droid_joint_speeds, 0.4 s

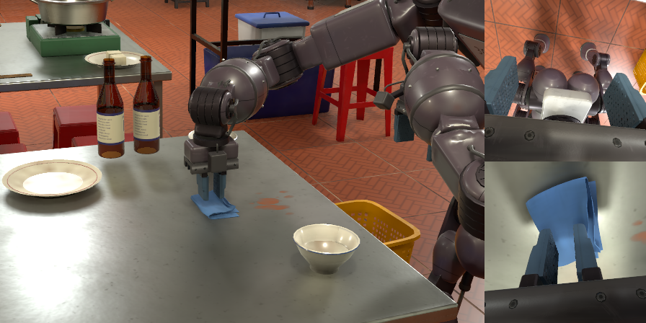R joints 93 53 -48 87 -116 93 -39, 796 -175 655, -2 -1 -100, -100 3 2, 21. L joints 98 46 -51 144 78 -115 111, 490 64 802, 0 0 -100, 0 -100 0, 94. Torso joints 27. Camera 1310 1191 1273, -36 -86 -36, -93 38 3

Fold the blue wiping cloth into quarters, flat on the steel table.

[0.04, -0.18, -0.07, -0.21, -0.02, -0.03, -0.03, 0.93, 0.00, 0.00, 0.00, 0.00, 0.00, 0.00, 0.00, 0.00, 0.000]
